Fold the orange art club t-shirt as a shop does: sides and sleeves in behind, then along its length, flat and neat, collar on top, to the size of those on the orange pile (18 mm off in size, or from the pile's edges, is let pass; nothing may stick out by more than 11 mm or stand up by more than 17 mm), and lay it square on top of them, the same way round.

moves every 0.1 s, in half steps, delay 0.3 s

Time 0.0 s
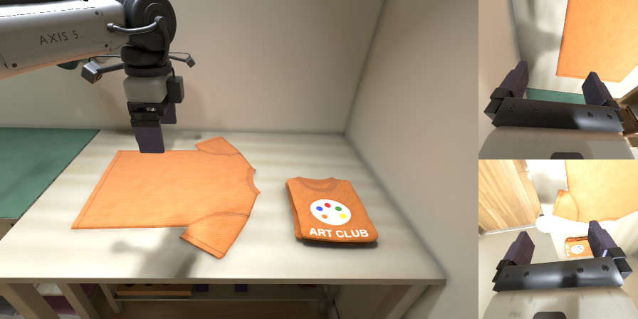C535 R465557349500600500498500600094e412510287 L438578452500600500502500400094e359547470

hold
R505502503 L495502489
R510506507500498500500 L486506473
R515510510500496500500 L479510456
R518512513500496500500 L475512449
R521514515500496500500 L473512441
R523516516500494500500 L469514434
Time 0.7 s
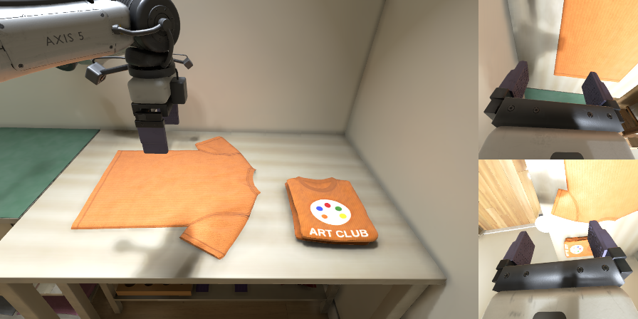C535 R467558350500600500497500600094e413510288 L436579448500600500502500400094e358548468

R526516518500494500500 L465516429
R526516520499494498500 L462518426
R529518521499494498500 L463516421
R529518521500494500500 L462518419
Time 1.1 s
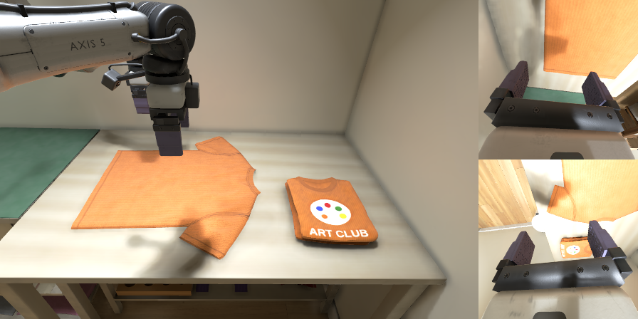C535 R472561353499600500493500600094e415510294 L429581434500600500502500400094e354552462

R529518521500494500500 L463518421
R529518521499494498500 L461518422
R528518519499494498500 L462516426
R526516518500494500500 L465514429
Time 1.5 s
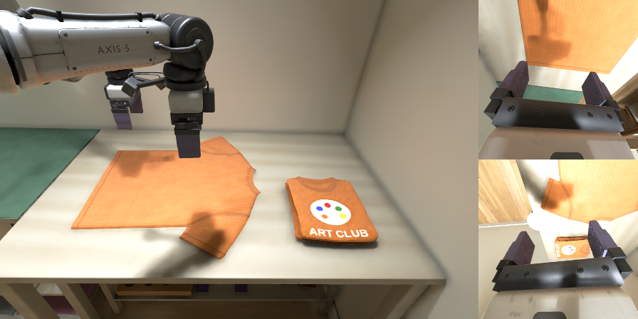C535 R479565358500600500488500599094e418509305 L420586415500600500502500400094e348556451

R523514516500494500500 L469514434
R523512516 L472514439
R520512513500496500500 L474512447
R516510512 L477510455
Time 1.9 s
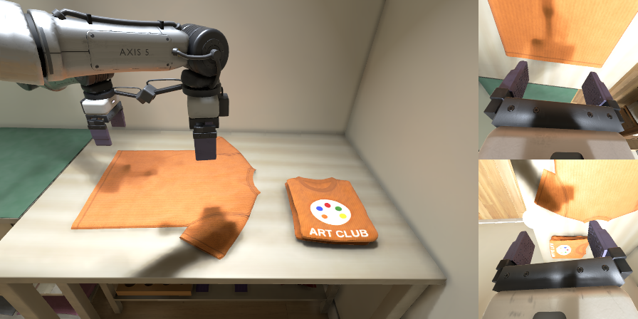C535 R484569362500600500484500599094e419508313 L413589401500600500502500400094e344557444

R511506509499498498500 L485506469
R505502505499498498500
hold
hold
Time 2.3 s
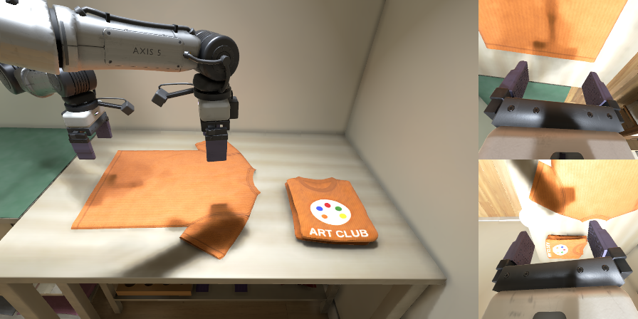C535 R488571364500600500481500598094e420506323 L407591390500600500502500400094e341558437

hold
R499500498 L499500498
R499500496 B500500501
R498500494 L499500498500502500500 B501500502
R496500493500502500500 L497500497 B501500503
R497500490 B502500504
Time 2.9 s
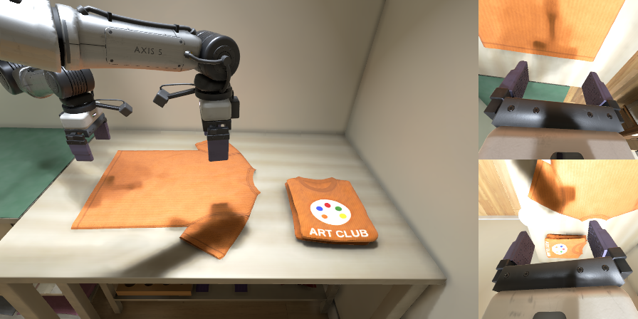C535 R489571365500600500480500598094e420505324 L407591389500600500502500400094e341558436

R495502489502502499500 L496500493500502500500 B502500504
R495500489 L496500493 B502500505
R494500485500502500500 L496500493500502500500 B503500506
R492500486500504500500 L494500493500504500500 B503500508
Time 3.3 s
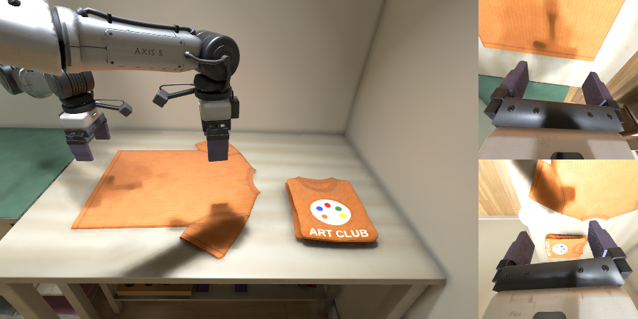C535 R489571364500600499481501598094e421506323 L407591389500600500502500400094e341558436

R493500481500504500500 L495500491500504500500 B504500508
R490500480501504502500 L493500490500504500500 B504500509
R491500476501504502500 L495500489500504500500 B504500510
R490500478500504500500 L493500490500504500500 B505499511
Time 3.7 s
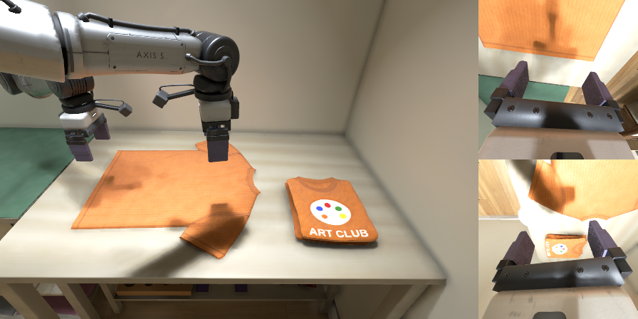C535 R489571365501600500481500598094e423508318 L407591389500600500502500400094e341558435

R487502475500504500500 L490500488500504500500 B505499511
R485500471500504500500 L491500484500504500500 B505500512
R485500471500506500500e497502459 L490500486500504500500 B506500513
R485500471500506500500 L490500486500506500500 B507500514
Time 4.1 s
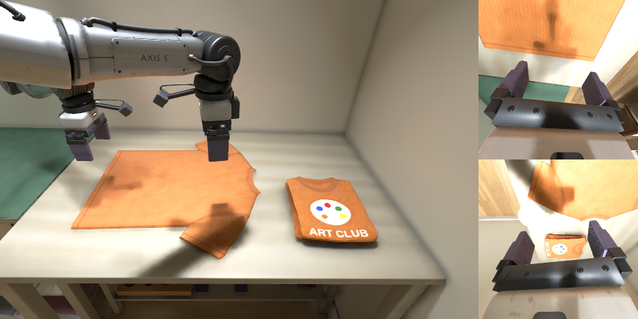C535 R489571365500600500481500598094e425510315 L407591389500600500502500400094e340558435

R486498466500506500500 L491500484500506500500 B507499514
R482500468500506500500 L489500484500506500500 B507499515
R481502464500506500500 L486500481500506500500 B507500516
R482500468500506500500 L488500487500508500500 B507499517
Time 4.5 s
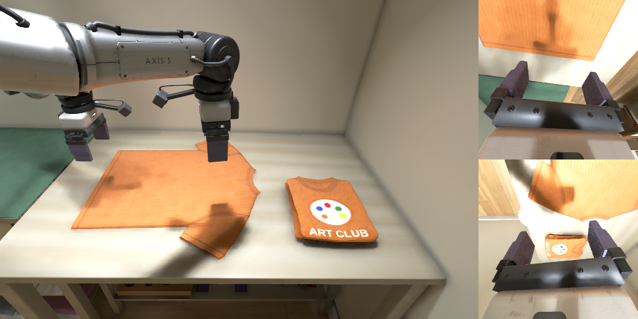C535 R489571365500600500481500598094e429511310 L407591389500600500502500400094e340558434

R483500461500508500500 L489500482500508500500 B508498517
R480500458501508502500 L488500479500506500500 B509499518
R479500462501506502500 L486500481500506500500 B509499519
R479500464500506500500 L485500485500508500500 B508498519
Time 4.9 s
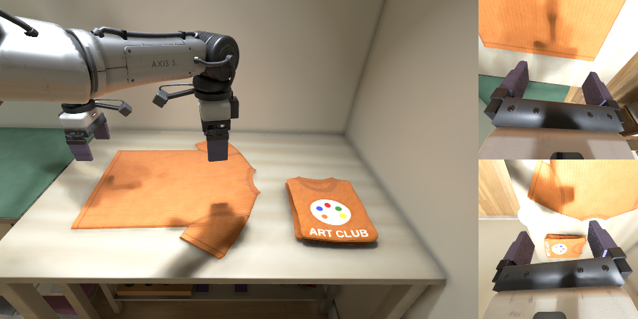C535 R488571365501600500481500598094e434513304 L407591389500600500502500400094e339558433

R477502457500508500500 L484500480500508500500 B509498519
R477500457500510500500 L484500480500508500500 B510498520
R478500459500508500500 L484500482500508500500 B510498521
R477500457500508500500 L484500480500510500500 B510498522
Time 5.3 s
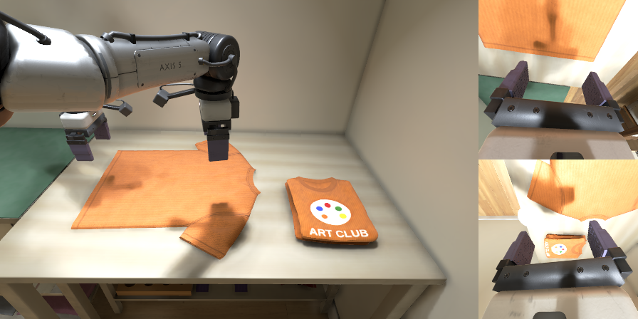C535 R488571365500600500480500598094e438514301 L407591389500600500502500400094e339558433

R473502456500508500500e486496450 L482500480500510500500 B510497522
R475500455500508500500 L482500482500508500500 B510497522
R474500453500510500500 L482500480500508500500 B510497522
R473500456501510502500 L480500483500508500500 B511497523
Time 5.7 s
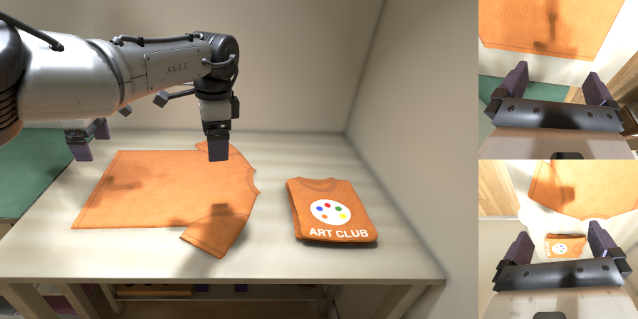C535 R489571365500600500481500598094e444515297 L407591389500600500502500400094e338558432

R472500454499510502500 L481500478500510500500 B511497524
R473500458500510500500 L482500482500510500500 B511496524
R472500454500508500500 L480500481498510501500 B511495524
R472500452500508500500 L480500481500510500500 B511495524
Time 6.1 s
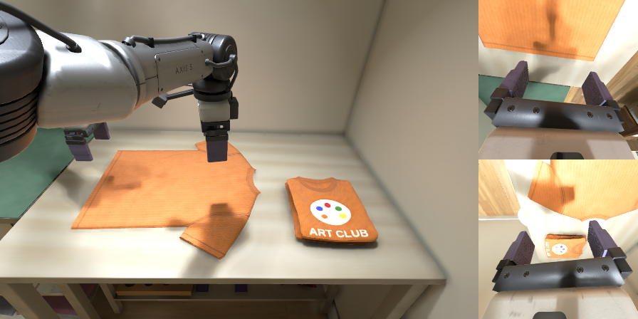C535 R488572364500600500481500598094e451514293 L407591389500600500502500400094e337558431

R472500454500510500500 L482500482500510500500 B511496524
R471502456500510500500 L480500483500510500500 B511496524
R471500456500510500500 L479500483500510500500 B511495525
R472500454500510500500 L478500481500510500500 B511494525
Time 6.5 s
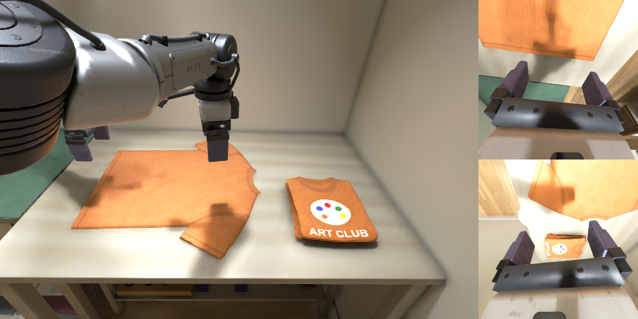C535 R489571364501600500480500598094e460512289 L407591389501600500502500400094e336558429

R470500454501510502500 L479500483501508502500 B511494525
R470500454501510502500 L479500483501508502500 B511494525
R471500456500510500500 L481500485500510500500 B511494525
R471500456500510500500 L481500485500510500500 B511494525
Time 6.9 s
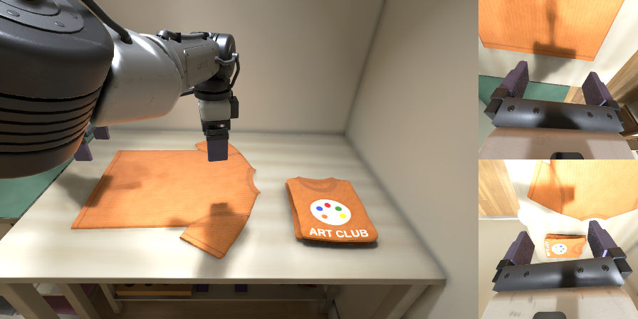C535 R488571365501600500481500598094e466510288 L407591389501600500502500400094e335558427

R470500459500510500500 L480500487500510500500 B510494525
R471500458500510500500 L479500485500510500500 B510493524
R471500458500510500500 L479502485500510500500 B510493524
R473500458498510501500 L482500487500510500500 B510493524
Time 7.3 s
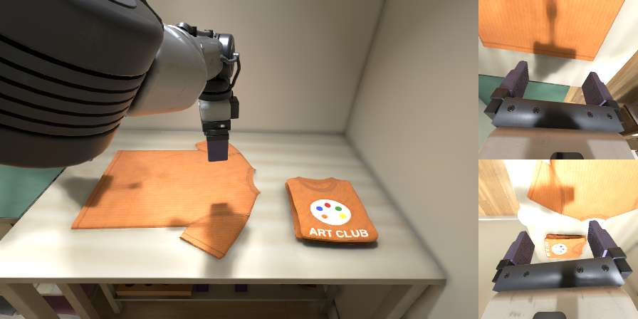C535 R488571365500600500481500598094e474507286 L407591389500600500502500400094e334558425

R471500463500508500500 L480500489500510500500 B510493525
R470500461500508500500 L480500487500510500500e491500511 B510493524
R473500462500510500500 L480500489500510500500 B509493524
R474500462500510500500 L482500488500508500500 B508493524
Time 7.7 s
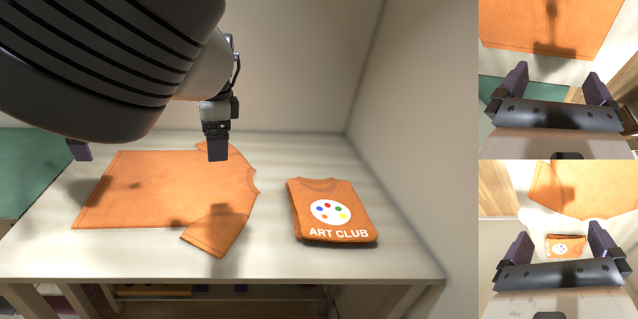C535 R488571365500600500481500598094e483503286 L407591389500600500502500400094e333558423

R473500462501508502500 L480500489500508500500 B508493523
R473500464501508502500 L483500490500510500500 B509493522
R474500468500510500500 L483500492500510500500 B508493522
R476500467498510501500 L483500492500508500500 B508492523
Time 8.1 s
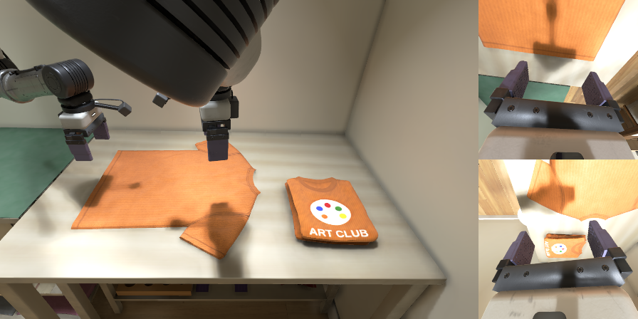C535 R488571365501600500480500598094e494496289 L406591389500600500503500400094e332558422

R476500465498508501500 L480500489500508500500 B508493522
R477500469500508500500 L485500492500508500500 B507493521
R475500470500508500500 L484500494500508500500 B506493520
R476500467500508500500 L483500490498508501500 B506493520
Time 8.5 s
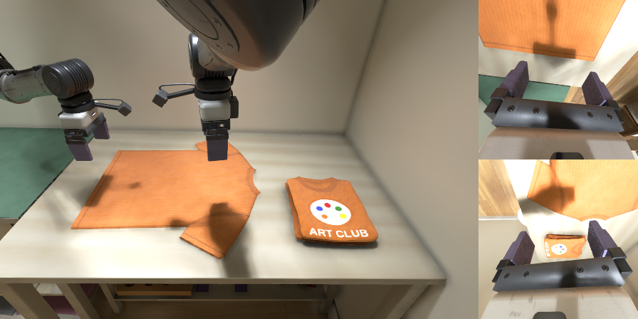C535 R488571365500600500481500598094e501493291 L406591389500600500502500400094e332558420

R480500473500508500500 L486500496500508500500 B506493520
R480500473500508500500 L486500494500508500500 B506493519
R480500474500506500500 L486500494500508500500 B506493518
R480500474500506500500 L486500494501508502500 B505494518
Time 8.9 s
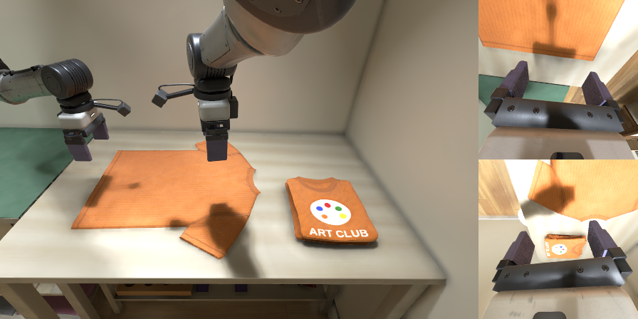C535 R488571365500600500480500598094e510488295 L406591389500600500502500400094e330557418

R481500476500508500500 L489500497500506500500 B505494517
R481500476501506502500 L488500495500506500500 B505494517
R483500478501506502500 L489500497500506500500 B504494516
R486500479500506500500 L489500497500506500500 B504495515
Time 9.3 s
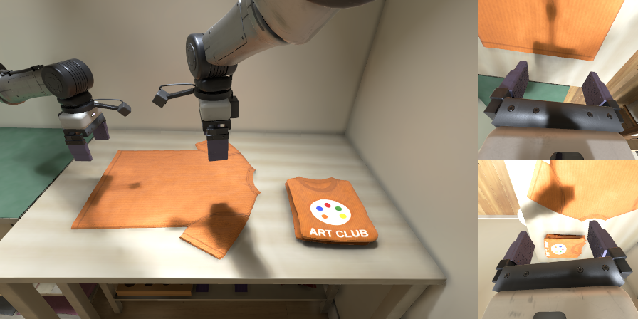C535 R488571365501600500480500598094e517485300 L406591389500600500502500400094e330557416

R482500482500506500500 L488500495500506500500 B504495514
R485500484500506500500 L489500499500506500500 B503495514
R488500479 L492500494500504500500 B503495513
R487500483500504500500 L491500498500504500500 B503496512
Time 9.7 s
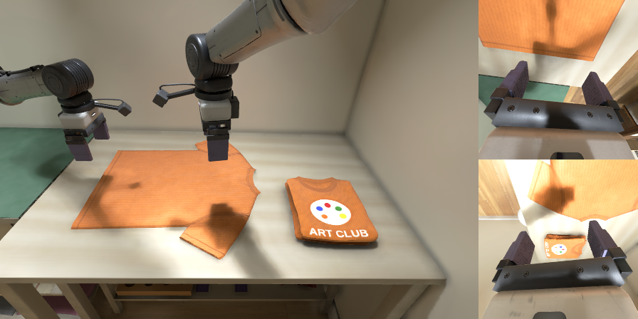C535 R488571365500600500480500598094e524483305 L406591389500600500502500400094e329557414

R488500487500506500500 L492500500500504500500 B503496511
R490500488 L494500500500504500500 B502496510
R492500486500504500500 L495500495500504500500 B502496509
R490500488500504500500 L493500498500504500500 B502497509
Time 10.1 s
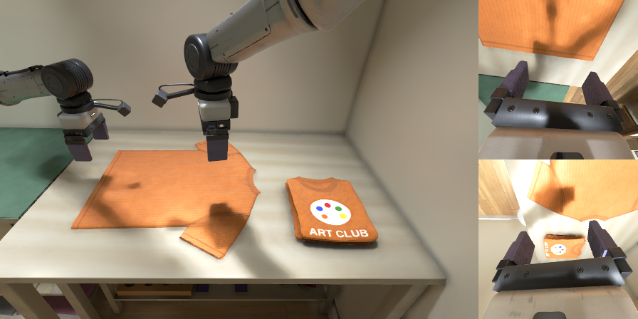C535 R488571365500600500480500598094e529481309 L406591389500600500503500400094e328556412

R491500492 L494500500 B502497508
R491500492500502500500 L496500499500502500500 B502498507
R493500491500504500500 L497500497500502500500 B502498506
R494500493 L496500501500502500500 B501498505
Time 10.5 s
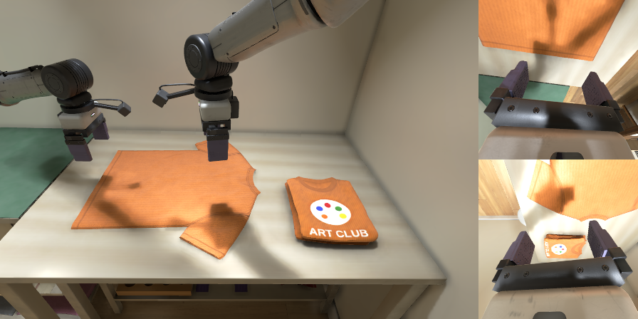C535 R488571365500600500480500598094e533481313 L406591389500600500503500400094e328556411

R496500493 L496500499500502500500 B500498504
R496500495 L498500499500502500500 B500499504
R497500497500502500500 B501499503
hold
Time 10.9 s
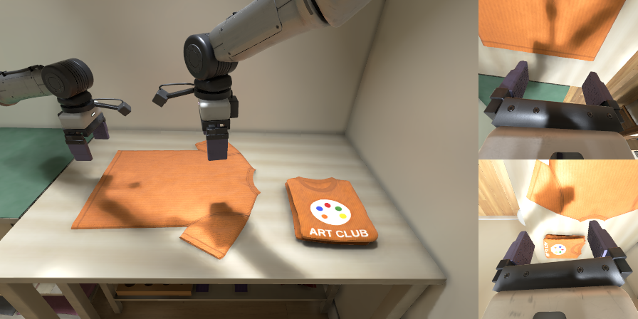C535 R488571365500600500480500598094e535480315 L406591389500600500503500400094e328556410

hold
hold
hold
hold
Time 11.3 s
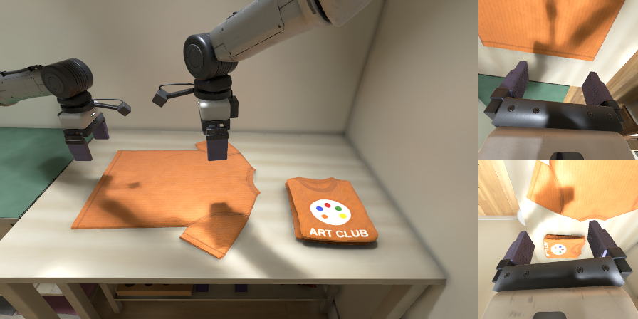C535 R488571365500600500480500598094e536480316 L407591389500600500503500400094e328556410

R508502498500490500500 L499502496
R516504498500482500500 L498504494500500500497
R520504496500478500500 L500506492
R520502496500476500500 L499506490500500500494
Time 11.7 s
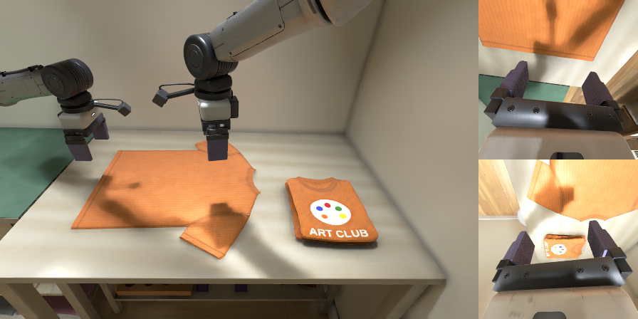C535 R488571365500600500480500598094e536480316 L406591389500600500503500400094e328556410

R522504496500474500500 L497508488
R524504495500472500500 L497508488500500500497
R524504495500470500500 L496508487
R524504495500470500500 L498510484500500500497
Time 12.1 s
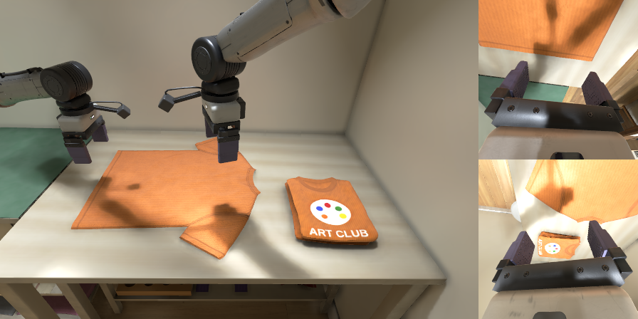C535 R492572364500600500465500594094e536477316 L406592388500600500503500400089e328556409

R526506495500470500500 L496510485
R526506495500470500500 L496510487500500500496
R527506494500468500500 L498510486
R526504495500468500500 L498510484500500500497
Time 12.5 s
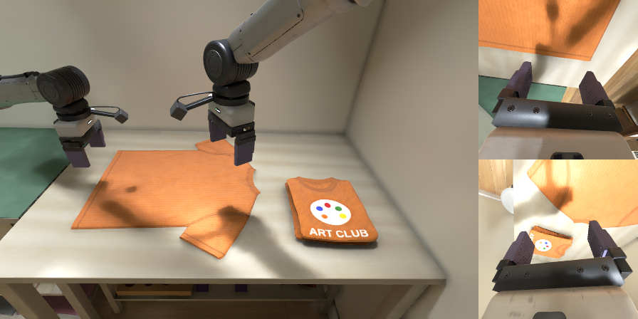C535 R497573363500600500445500583094e536473315 L405594385500600500503500400083e327555407

R527504494499468498500 L498510484
R527506494499468498500 L496512485500502500497
R526506495500468500500 L496512485
R526506495500468500500 L498510484
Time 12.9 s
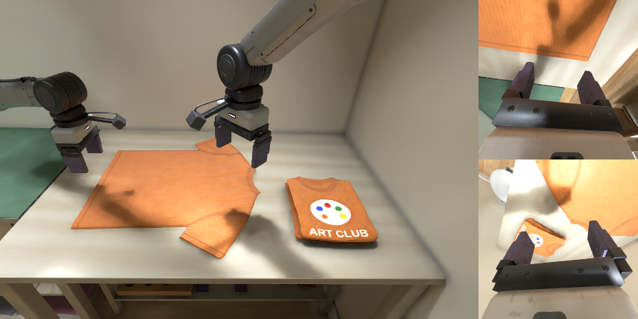C535 R504574362500600500424500565094e536469315 L405597381500600500503500400076e326555405

R526506495500468500500 L498508486
R526504495500470500500 L498510486500500500495
R524504495500472500500 L497510488
R524504495500472500500 L497508488
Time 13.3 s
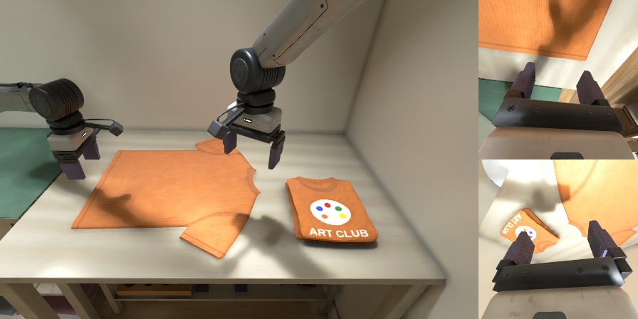C535 R510576361500600500410500544094e537467315 L404599377500600500502500400073e326555403

R522504496500474500500 L497506488
R520504496500476500500 L499506490500500500497
R518504497500476500500 L499506490
R518504497500480500500 L498506492
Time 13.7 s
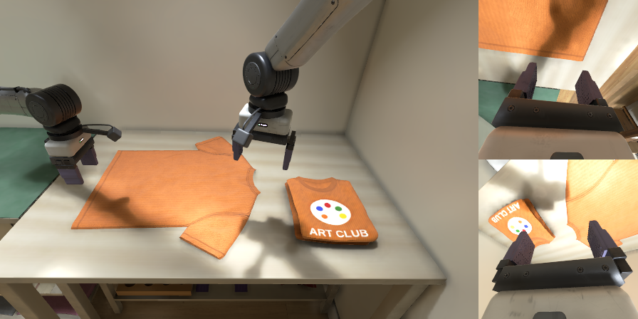C535 R515577360500600500403500523094e537465315 L403601375500600500502500400068e326555402

R510502497500488500500
hold
hold
R492508494500490500497 L499502498
